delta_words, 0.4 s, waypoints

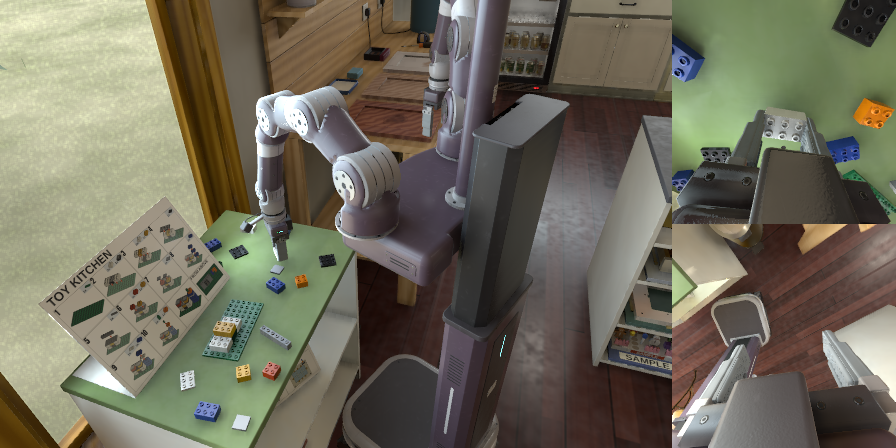R 279 641 1338, 0 100 0, 67 0 74, 94. L -215 904 1080, 0 100 0, 37 0 -93, 46. Base. Camera 945, -3 60 80, 100 5 0

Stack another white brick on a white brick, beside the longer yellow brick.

R right 0 tipaway 0 L left 46 up 29 near 134 tipnear 1 ccw 24 close 10 B500500500
